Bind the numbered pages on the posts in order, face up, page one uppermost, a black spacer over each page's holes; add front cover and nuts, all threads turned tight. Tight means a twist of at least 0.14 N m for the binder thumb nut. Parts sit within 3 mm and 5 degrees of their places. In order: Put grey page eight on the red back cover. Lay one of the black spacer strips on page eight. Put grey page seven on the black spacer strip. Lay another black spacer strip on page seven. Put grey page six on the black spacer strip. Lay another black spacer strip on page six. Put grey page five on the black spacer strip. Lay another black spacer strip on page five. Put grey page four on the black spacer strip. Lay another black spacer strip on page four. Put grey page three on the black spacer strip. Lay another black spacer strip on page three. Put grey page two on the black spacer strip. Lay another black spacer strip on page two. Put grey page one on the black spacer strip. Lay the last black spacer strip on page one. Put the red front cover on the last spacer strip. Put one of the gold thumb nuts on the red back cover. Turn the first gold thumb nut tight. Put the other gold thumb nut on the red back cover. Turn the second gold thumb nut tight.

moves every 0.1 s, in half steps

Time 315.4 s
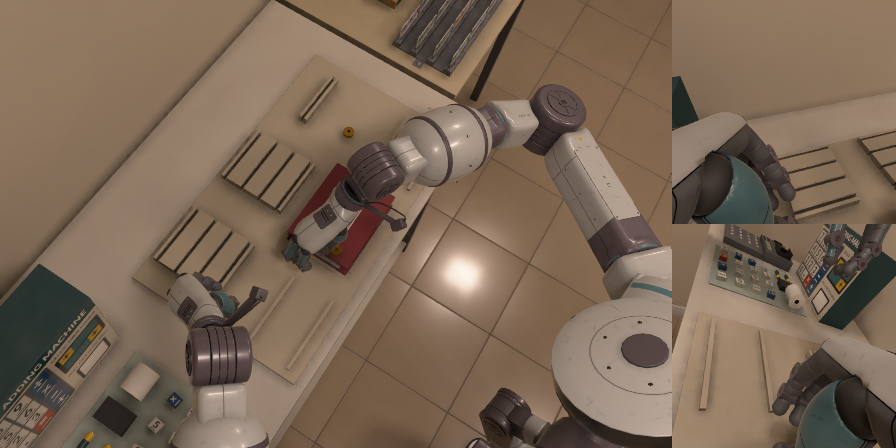C565 R517829384500600500411500455027t517539651i534586655m509586654e637799448 L472795349532589534584491446017t521461653i530424655m506424655e489790209

R511502518t500487502
R515502516t502488502
R518502510t504489502
R519502506t505492502
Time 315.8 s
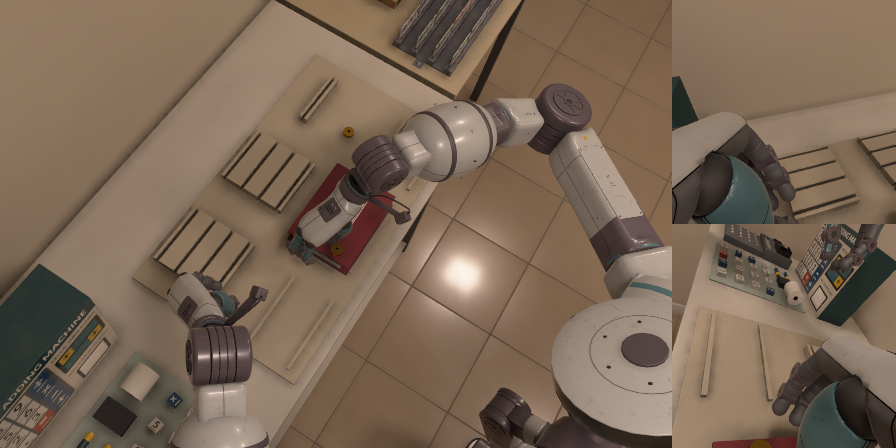C565 R519829387500600500411500455040t516526653i534586655m509586654e640799448 L472795349532589534583491446017t521461653i530424655m506424655e489790209

R520500499t506496501
R518500495t505500500
R514500491t504503500
R511500488t503504500
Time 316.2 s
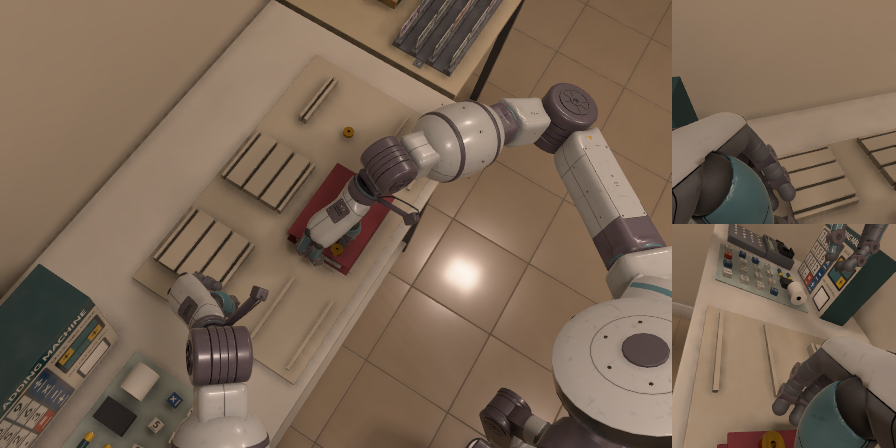C565 R523829386500600500411500455044t521522654i534586655m509586654e644800449 L472795349532589534583491446017t521461653i530424655m506424655e489790209

Rt502506499
R503500497t502507499
Rt501507499
R499500499t501508499
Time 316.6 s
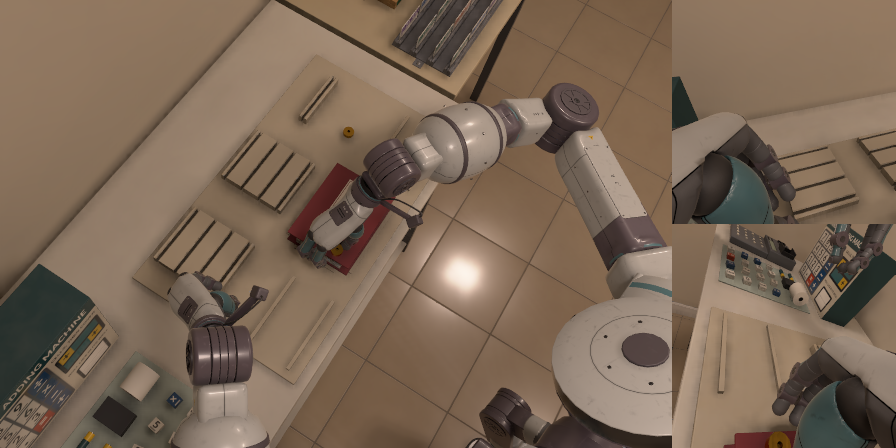C565 R524829385500600500411500455042t522524654i534586655m509586654e644800449 L472795349532589534584491446017t521461653i530424655m506424655e489790209

Rt501508499
R502500491t501509499
R503500484t501509499
R500500479t502509499
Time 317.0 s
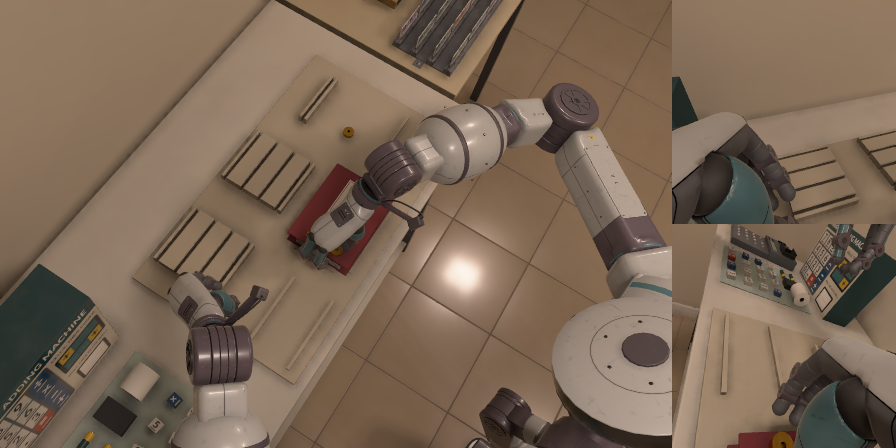C565 R525829384500600500411500455040t521526654i534586655m509586654e644800449 L472795349532589534583491446017t521461653i530424655m506424655e489790209

R493500478t502510499e490492499
R488500481t502510498
R482500484t500510498
R477500490
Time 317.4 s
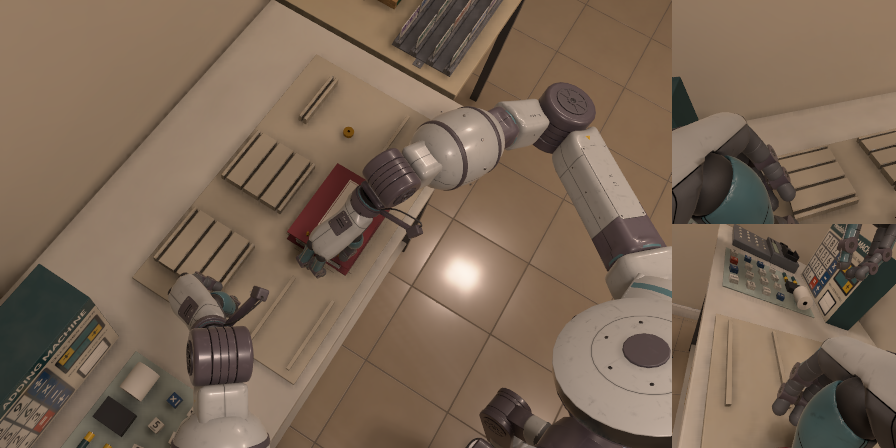C565 R523829380500600500411500455035t525531653i534586655m509586654e641799449 L472795349532589534584491446017t521461653i530424655m506424655e489790209

R476500497t497506499
R479500502t496502500
R479500508t495500500
R481500512t494498500
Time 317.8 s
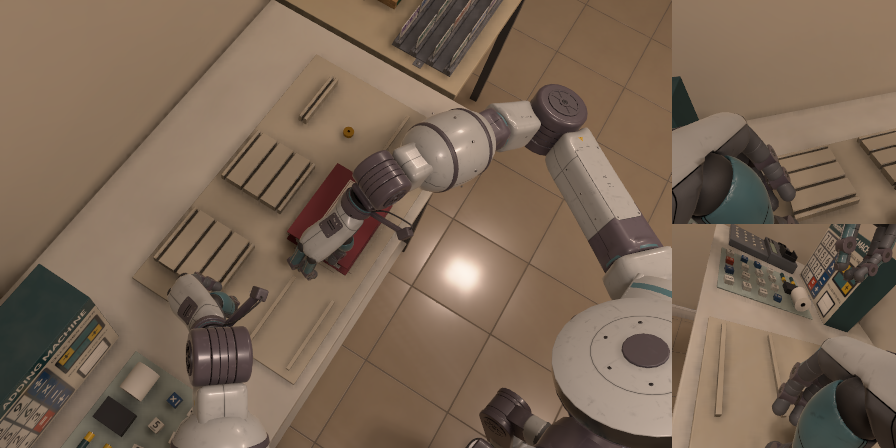C565 R519829379500600500411500455029t525537652i534586655m509586654e637799448 L472795349532589534584491446017t521461653i530424655m506424655e489790209

R484500518t494496500
R488500522t494494501
R494500524t495492501
R500500524t495490501
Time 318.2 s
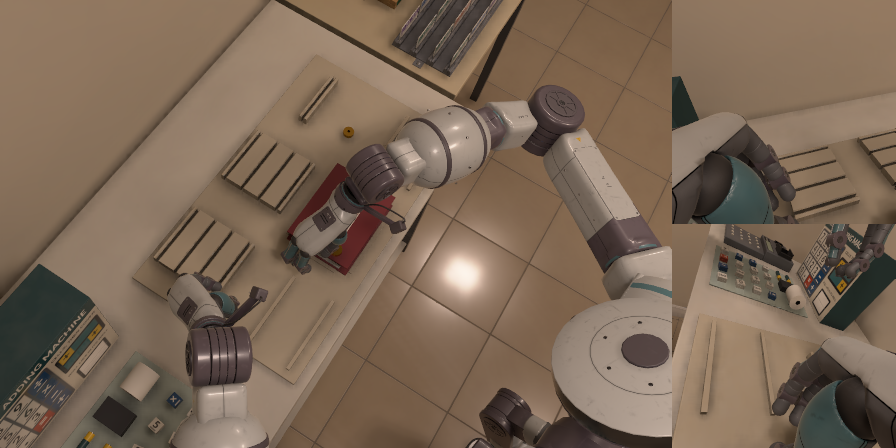C565 R516829382500600500411500455028t521538652i534586655m509586654e636799447 L472795349532589534584491446017t521461653i530424655m506424655e489790209

R505502524t497488502
R512502522t499488502
R516502518t501488502
R520500510t503490501
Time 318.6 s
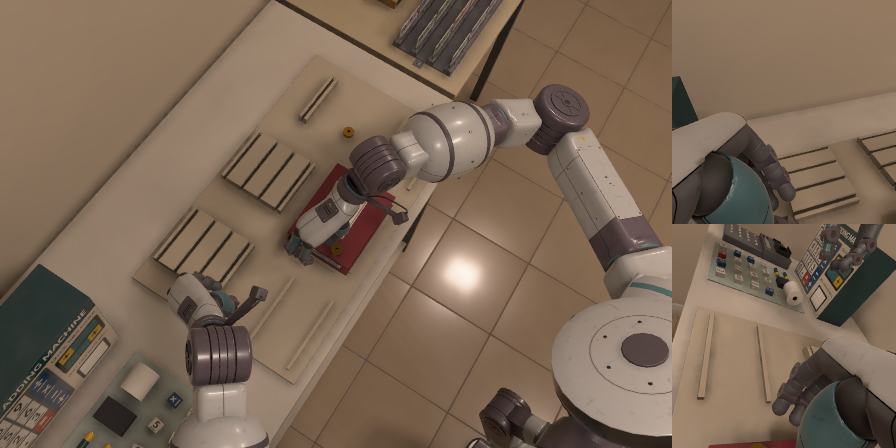C565 R518829387500600500411500455038t517528653i534586655m509586654e639800448 L472795349532589534583491446017t521461653i530424655m506424655e489790209

R520500505t504495501
R520500499t504498500
R518500495t503503500
R517500491t502505500e509494502
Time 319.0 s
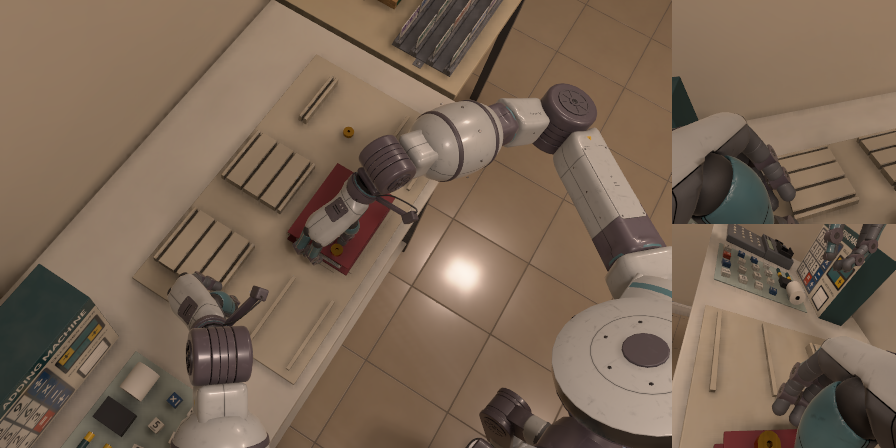C565 R522829387500600500411500455043t521523654i534586655m509586654e643800449 L472795349532589534584491446017t521461653i530424655m506424655e489790209

R514500488t501506500e510492504
R509500484t501506499
R505500480t502506499
R499500477t502506499
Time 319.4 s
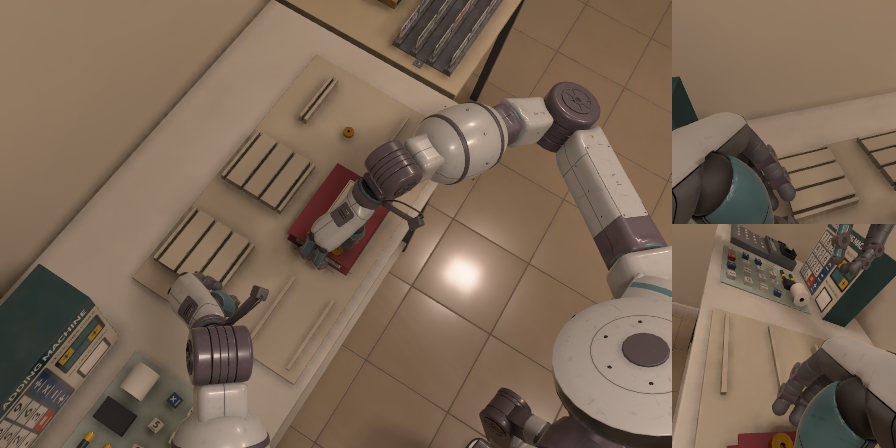C565 R525829384500600500411500455041t520525654i534586655m509586654e644799449 L472795349532589534584491446017t521461653i530424655m506424655e489790209

R493500478t502508499
R488500481t502508499
R484500485t501509499
R480500490t500509499
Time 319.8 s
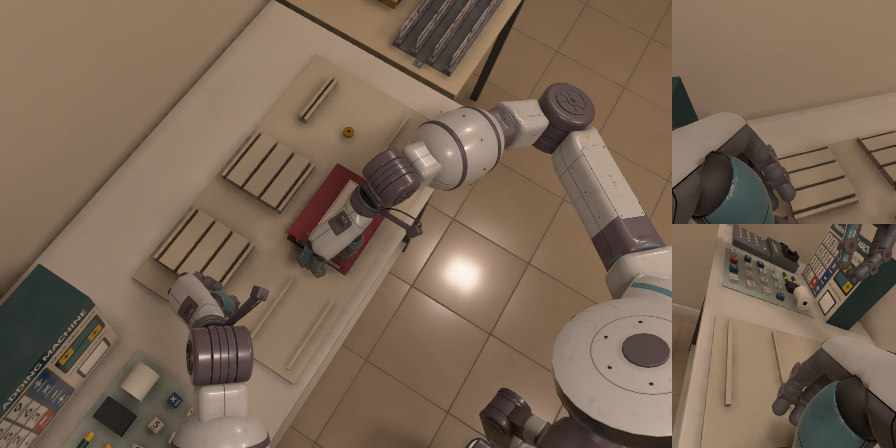C565 R523829380500600500411500455038t524528654i534586655m509586654e641799449 L472795349532589534584491446017t521461653i530424655m506424655e489790209

R477500495
R476500503t497506499
R478500507t496503499
R479500514t494501499
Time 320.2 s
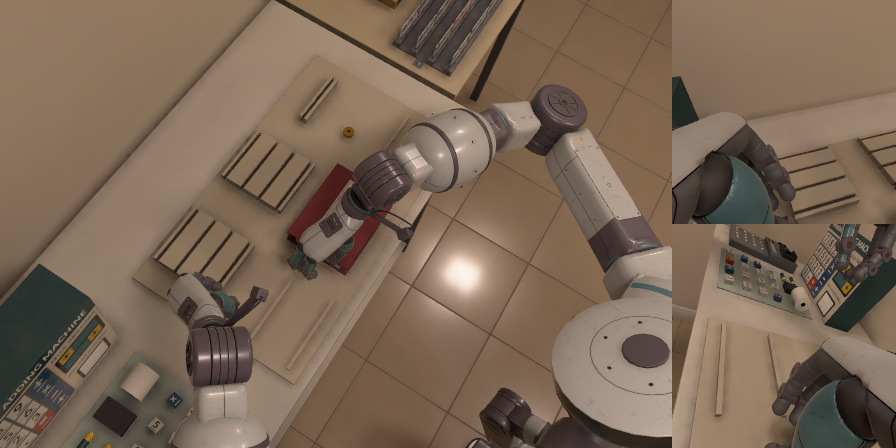C565 R519829379500600500411500455030t526536653i534586655m509586654e637799447 L472795349532589534584491446017t521461653i530424655m506424655e489790209

R484500518t493498500
R488500522t494495500
R493500523t494493501
R500500524t495491501
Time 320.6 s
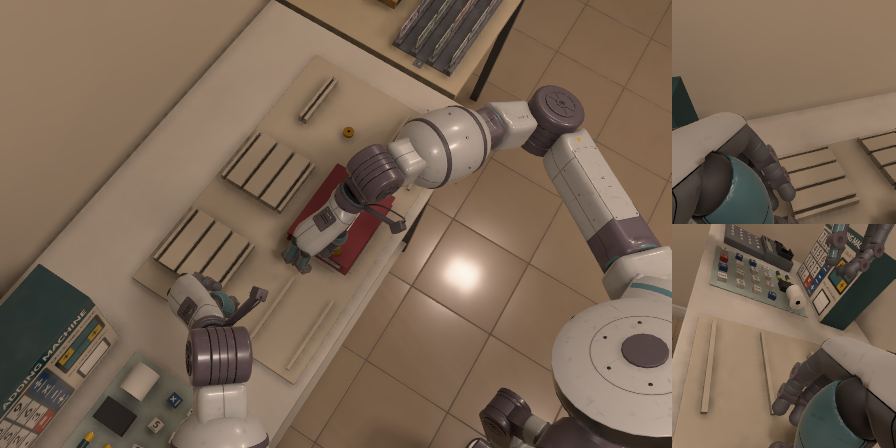C565 R516829382500600500411500455028t521538652i534586655m509586654e636799447 L472795349532589534584491446017t521461653i530424655m506424655e489790209

R505502524t496490502
R512502522t498488502
R516502518t500488502e522496506
R519502512t503489502e522494506
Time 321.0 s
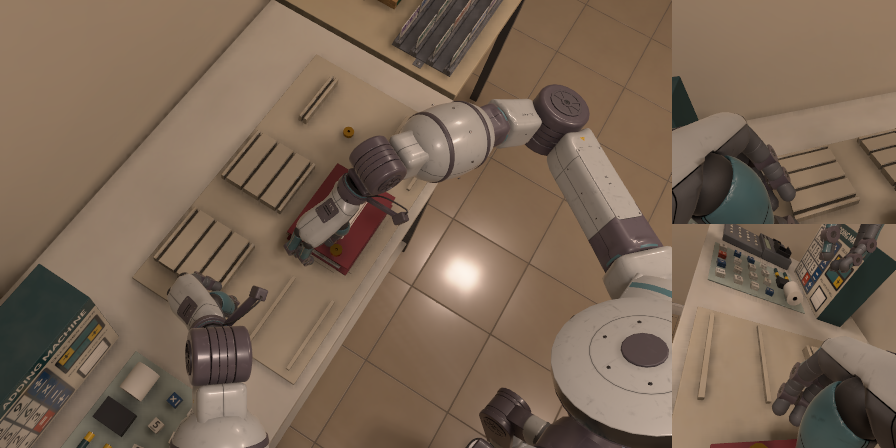C565 R518829387500600500411500455037t516529653i534586655m509586654e639799448 L472795349532589534583491446017t521461653i530424655m506424655e489790209

R520500505t505494501
R520500499
R518500495t504500500
R515500492t503502500
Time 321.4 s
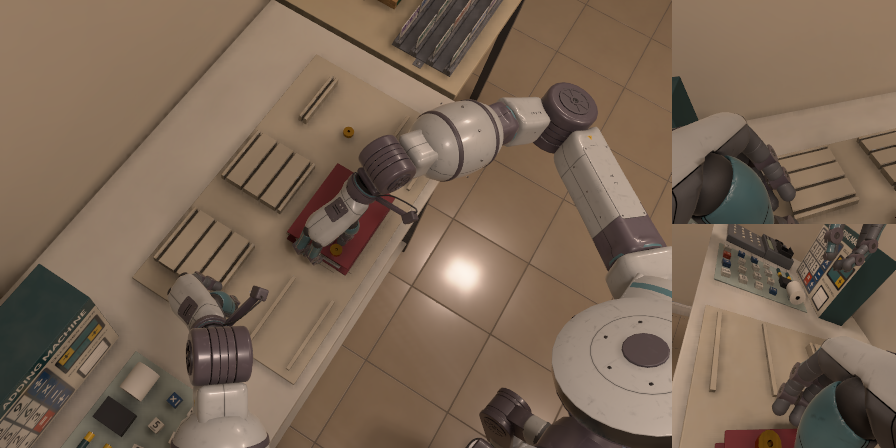C565 R522829387500600500411500455043t521523654i534586655m509586654e643799449 L472795349532589534583491446017t521461653i530424655m506424655e489790209

R514500488t502504500
R510500482t500505499
R506500481t500506499
R499500480
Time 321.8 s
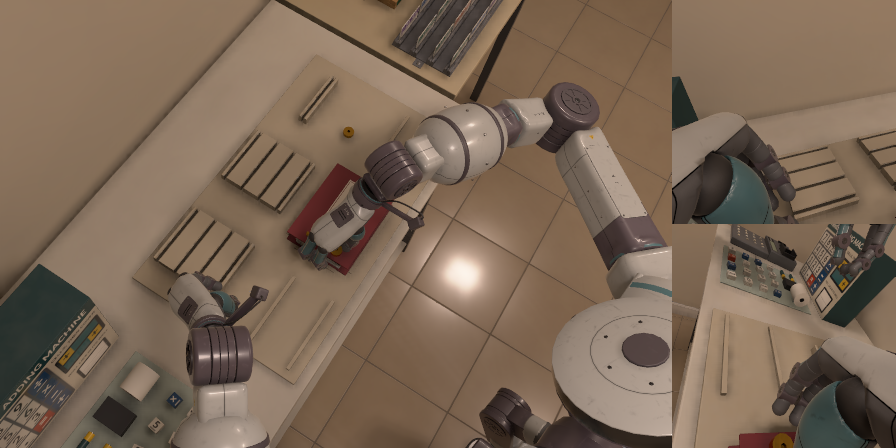C565 R525829384500600500411500455040t521526654i534586655m509586654e644799449 L472795349532589534584491446017t521461653i530424655m506424655e489790209

R495500479t500506499
R488500481t500507499
R484500485
R480500490t499508499
